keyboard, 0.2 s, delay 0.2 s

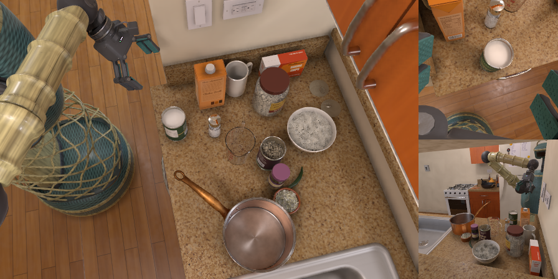R -176 804 528, 52 83 -17, -31 0 -95, 112. Camera 1087, 0 93 37, 100 0 0

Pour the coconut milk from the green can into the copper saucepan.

> d11 f28 k2 e5 l5
